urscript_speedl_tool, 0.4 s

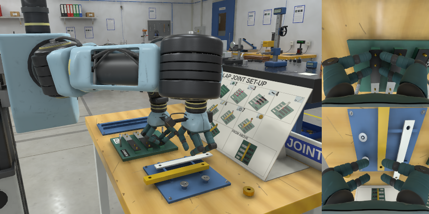R 92 338 669, 0 100 0, -40 0 92, 22, tips 19 -19 109, 19 19 109, -19 19 109, -19 -19 109. L -14 401 885, 0 100 1, -92 0 -40, 14, tips 19 15 109, 19 -15 108, -19 -15 108, -19 15 109. Base. Camera 425, -1 28 96, 100 2 0

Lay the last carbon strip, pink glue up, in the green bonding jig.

speedl(in_tool([0.000, 0.000, 0.000, 0.00, 0.00, 0.00]), a=5) # right
rq_move(205) # right
set_thumb([0.000, 0.000, 0.000]) # right
set_index([0.000, 0.000, 0.000]) # right
set_middle([0.000, 0.000, 0.000]) # right
set_ring([0.000, 0.000, 0.000]) # right
speedl(in_tool([-0.002, 0.000, 0.004, 0.00, 0.00, 0.00]), a=5) # left
rq_move(255) # left
set_thumb([0.000, 0.000, 0.000]) # left
set_index([0.000, 0.000, 0.000]) # left
set_middle([0.000, 0.000, 0.000]) # left
set_ring([0.000, 0.000, 0.000]) # left
set_base([0.000, 0.000, 0.000])
